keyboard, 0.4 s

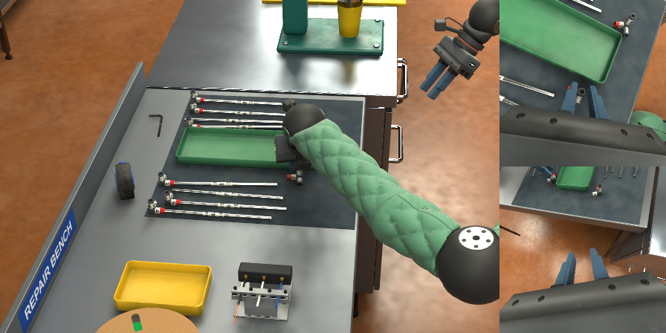R 375 993 1607, -60 78 -19, -30 0 96, 27. L 62 1064 1431, -3 85 53, 100 -1 7, 21. Camera 1990, -3 60 80, 100 5 0

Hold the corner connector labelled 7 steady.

L> f9
